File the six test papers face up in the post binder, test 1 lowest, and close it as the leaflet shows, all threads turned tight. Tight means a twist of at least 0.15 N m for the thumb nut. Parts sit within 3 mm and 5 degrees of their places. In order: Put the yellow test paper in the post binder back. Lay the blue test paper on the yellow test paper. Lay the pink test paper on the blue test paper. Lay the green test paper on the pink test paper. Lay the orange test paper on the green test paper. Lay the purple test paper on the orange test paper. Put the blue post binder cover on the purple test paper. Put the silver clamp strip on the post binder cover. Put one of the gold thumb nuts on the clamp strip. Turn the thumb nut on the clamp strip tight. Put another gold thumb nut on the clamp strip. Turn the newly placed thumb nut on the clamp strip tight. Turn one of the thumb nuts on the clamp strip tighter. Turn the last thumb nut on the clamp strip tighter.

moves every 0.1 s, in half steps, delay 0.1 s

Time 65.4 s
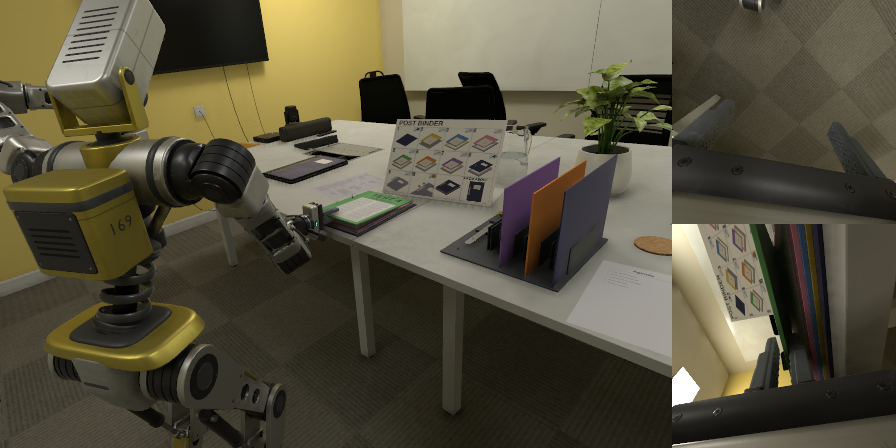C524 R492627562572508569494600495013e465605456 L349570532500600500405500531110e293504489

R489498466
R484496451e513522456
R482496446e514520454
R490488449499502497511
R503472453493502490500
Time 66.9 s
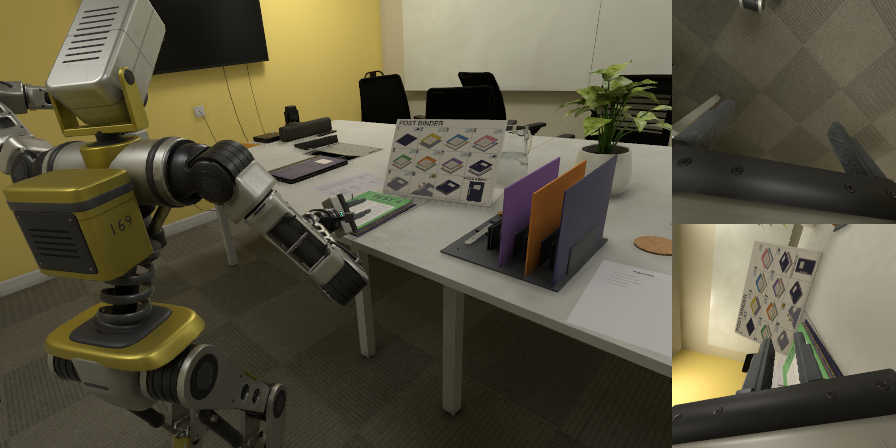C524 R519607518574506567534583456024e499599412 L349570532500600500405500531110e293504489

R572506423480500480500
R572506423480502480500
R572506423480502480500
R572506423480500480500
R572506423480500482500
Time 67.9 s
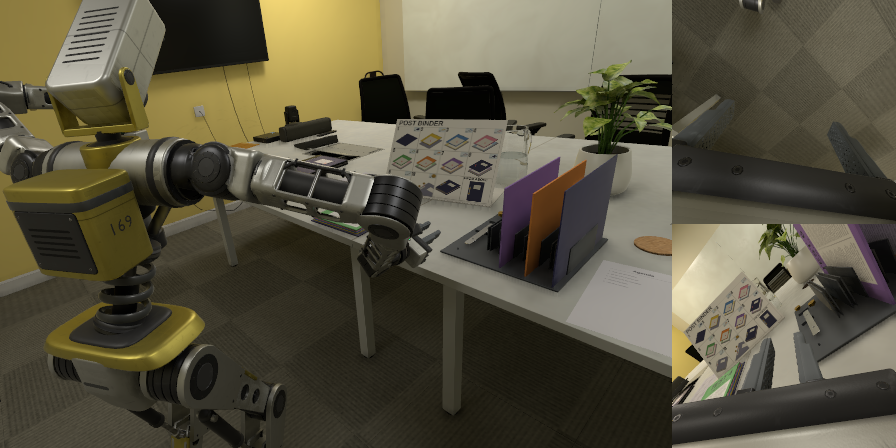C524 R558610475575503567559543432024e520552394 L349570532500600500405500531110e293504489

R573504421480502480500
R573504421479502479500
R573506421479502479500
R572506418480502480500
R573506425480502480500
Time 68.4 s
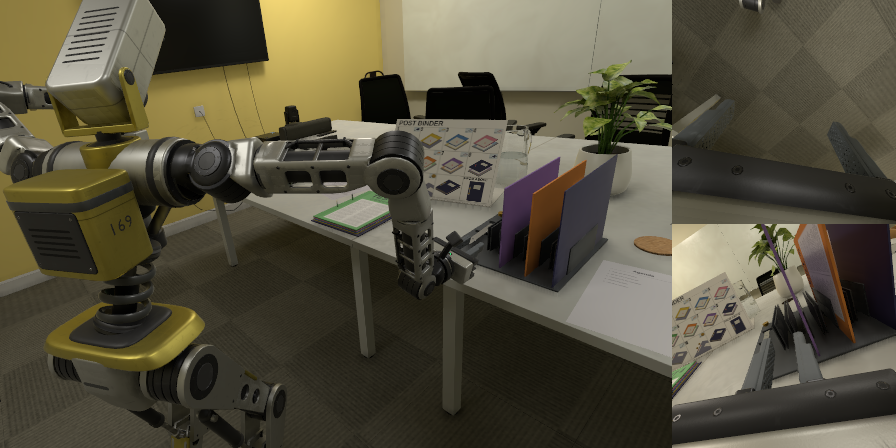C524 R578611454575501566565517426024e522542400 L349570532500600500405500531110e293504489

R575506435482502481500
R573506458484500486500
R566504494491500491500
R545502511
R518502508
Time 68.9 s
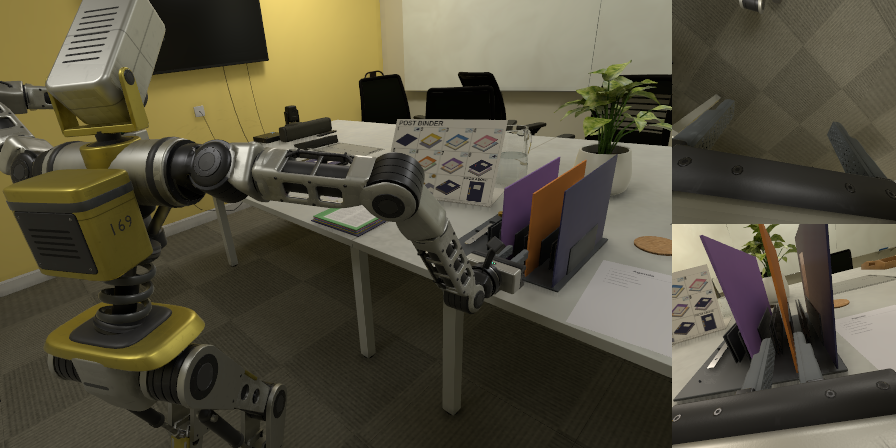C524 R596612446575500566566501425024e520551393 L349570532500600500405500531110e293504489

R503500503
hold
hold
R517500516
R535498533
R543500537
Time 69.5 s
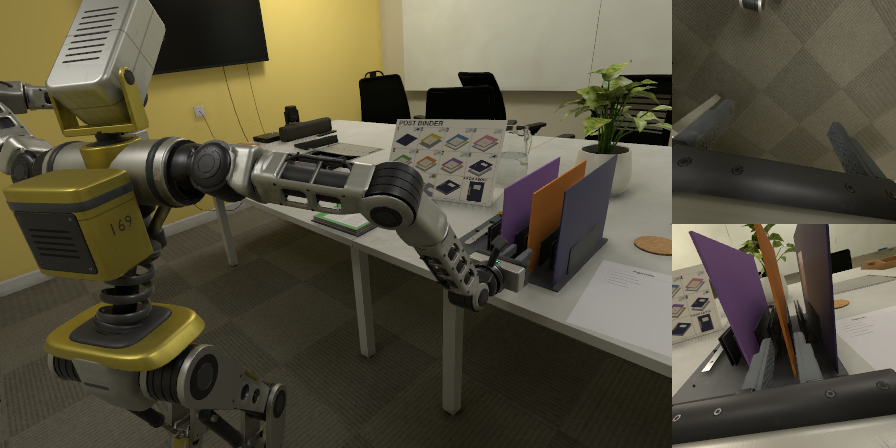C524 R599612449575500566566501425024e518557392 L349570532500600500405500531110e293504489

R541500536
R537502534
R533502530498500499500
R520502520
hold
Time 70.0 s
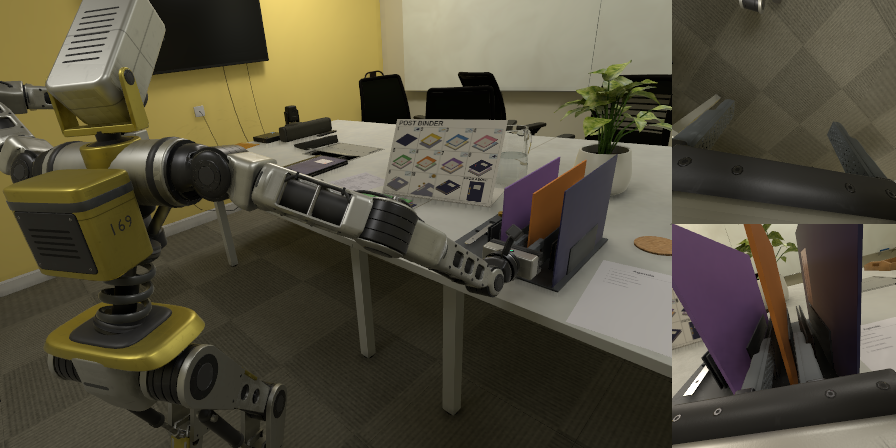C524 R609612458575500566566500425024e517568397 L349570532500600500405500531110e293504489

R500500500
R500500500499500502476
hold
hold
hold
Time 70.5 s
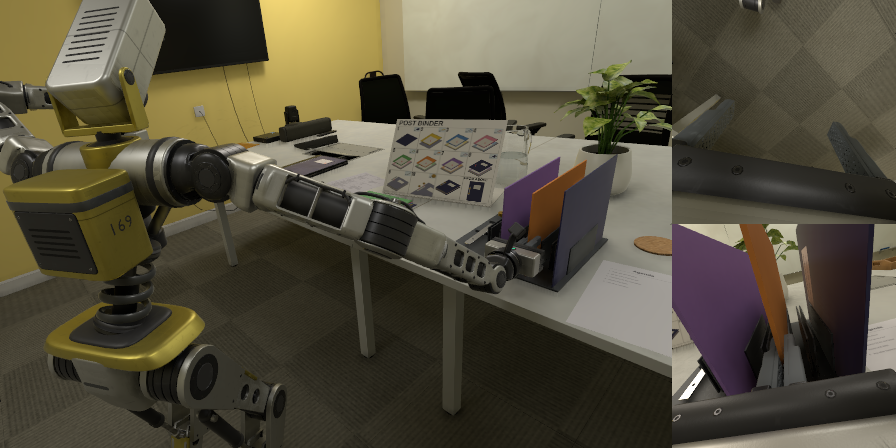C524 R610612458575501566566500425003e517568397 L349570532500600500405500531110e293504489

hold
hold
R499466497
R496430494
R493404492502498496500
R488400492e525350542 Le498500499
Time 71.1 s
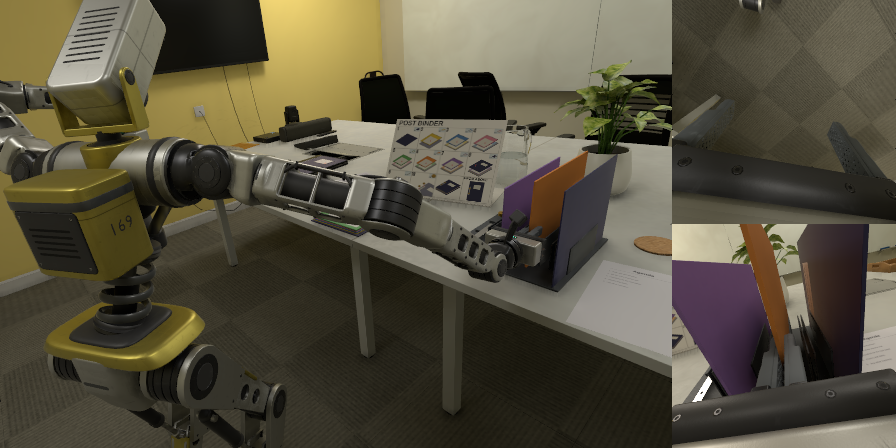C524 R608600457575501566566500425004e520551395 L349570532500600500405500531110e293504489

R488396492501500498500e515352564
R489390486
R488392484
R488394484
R489394486
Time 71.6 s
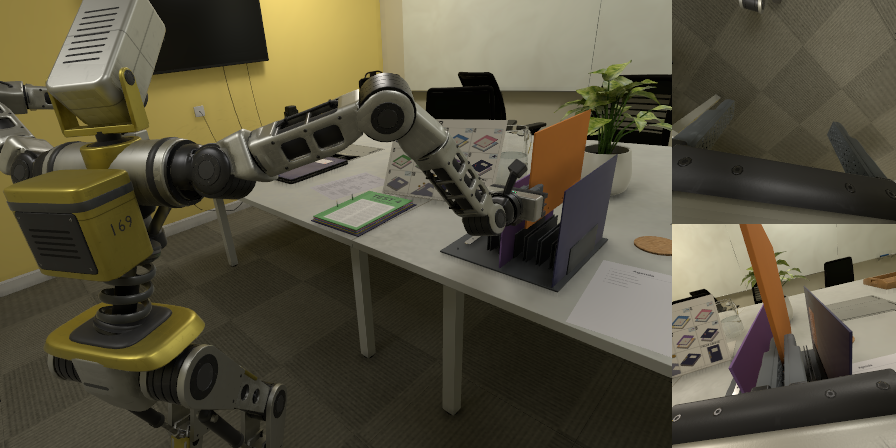C524 R604573454575502566566500425004e519516408 L350570532500600500405500531110e293504489

R489396486
R490412489e467436514
R493436492
R497466497
R499486497
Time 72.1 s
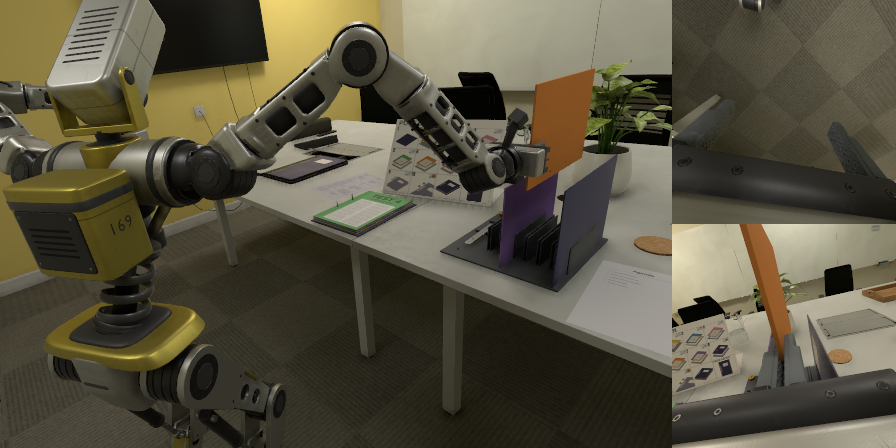C524 R602554452575502567567500425004e511501411 L349570532500600500405500531110e293504489

hold
hold
R500498500503502499500
Re501504478
R499500502e499508458
Re501514450
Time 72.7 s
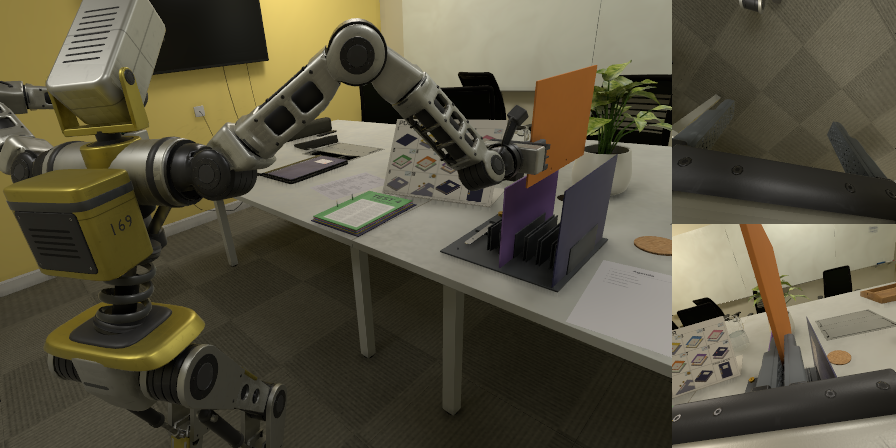C524 R602554452575501566566501425004e511501407 L350570532500600500405500531110e293504489

R500498500502498496500e500516452
R500498500e499518453
Re498518455
Re497520457
Re496522459
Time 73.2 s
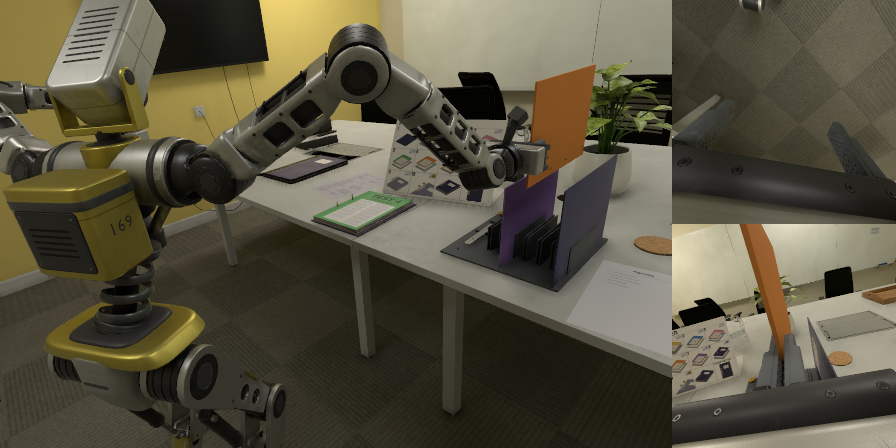C524 R602554452575501566566500425004e510506394 L350570532500600500405500531110e293504489

Re496522461
Re497526462
R499498502e497526463
R484500517507500503500e494522469
R460500541513500510500e492508479
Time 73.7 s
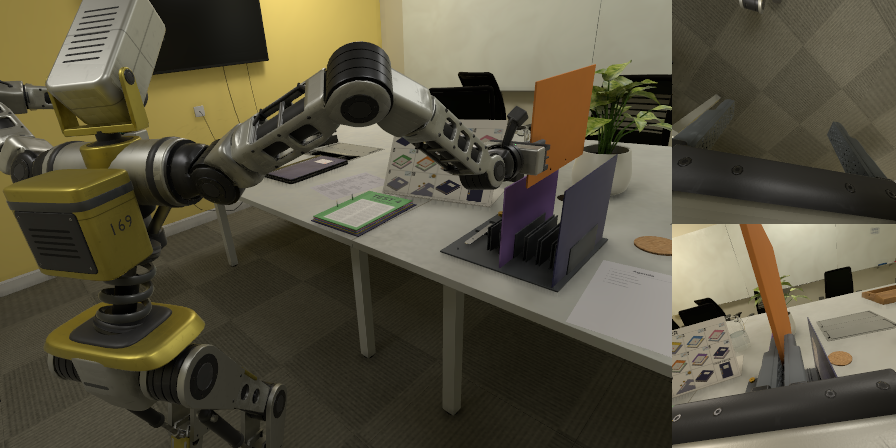C524 R602554452575500566566501425004e509512385 L350570532500600500405500531110e293504489

R440498561518500514500
R429494571522500519500
R425498576523498521500
R424498578523498521500
R424500578523498521500
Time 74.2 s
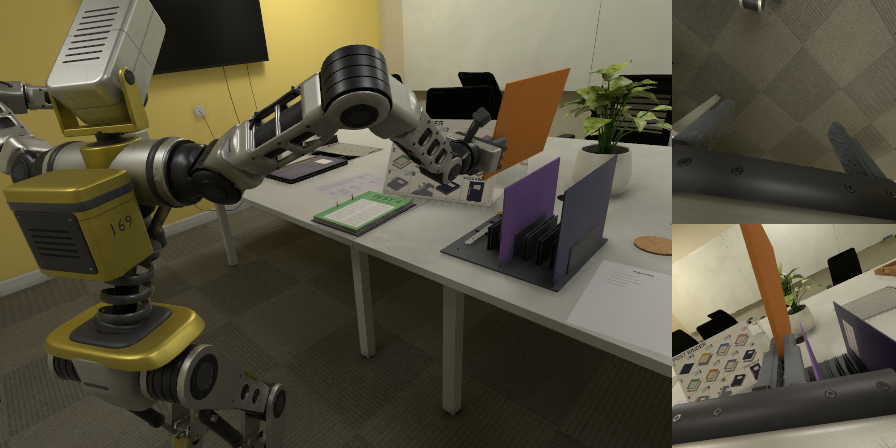C524 R584554470575502566563526427004e509511385 L349570532500600500405500531110e293504489

R424500578524500520500
R424498578524500520500e524522526
R423500579521498521500
R423504579522498519500
R424510578524498520500
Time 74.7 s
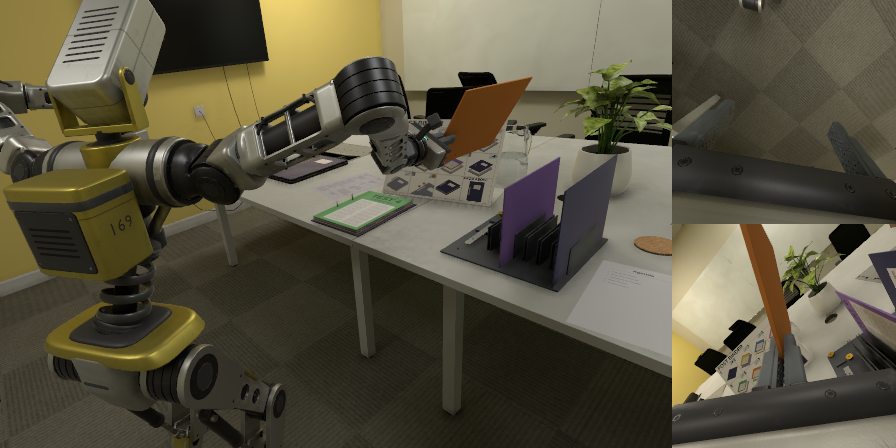C524 R563554491575504566554553435004e516521392 L349570532500600500405500531110e293504489

R425516576524498520500
R429520571522500519500
R430530569522500519500e507676562
R429536571522498519500e487658578
R428544573520498518500e473632584
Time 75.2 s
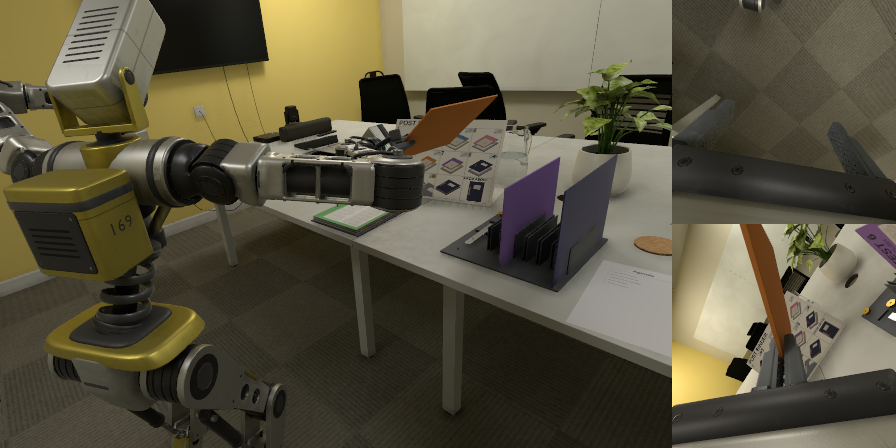C524 R543561511575505566541575448004e521563408 L350570532500600500405500531110e293504489

R431552570520498518500
R433556566521498516500
R434558565519498517500
R435560563519498517500
R435562563519500517500
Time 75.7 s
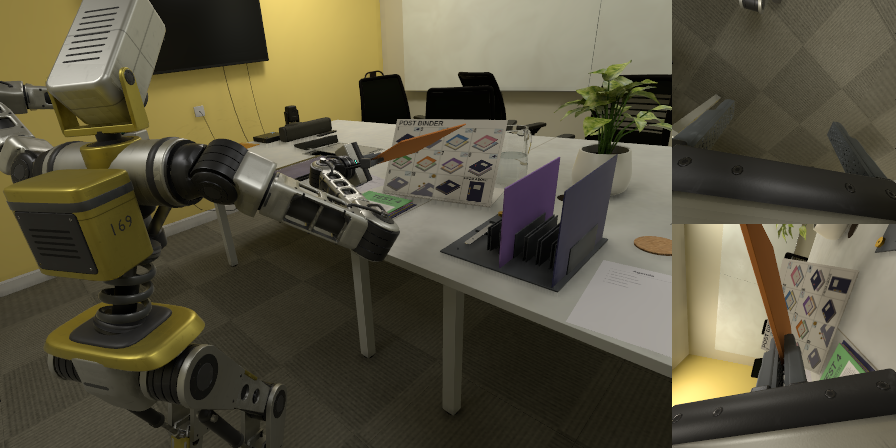C524 R524576530574506567526589463004e508588428 L350570532500600500405500531110e293504489

R435562563519500517500
R437558564519498517500
R437560562519498517500
R435560561519500517500e436526555
R435560563519500517500e436518555
